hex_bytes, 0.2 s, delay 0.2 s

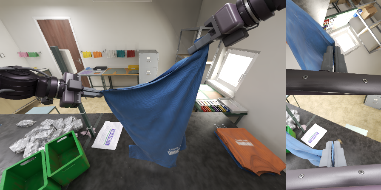R 164 41 339, -41 65 64, 83 -1 55, 3. L -182 208 338, 65 50 57, -24 -58 78, 3. Base. Head 0 32. Camera 831, 0 53 85, 100 0 0

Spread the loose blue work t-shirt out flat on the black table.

7CA8647D482482F7E6FFF77C8EB7007CD91F890FFF800800800800800
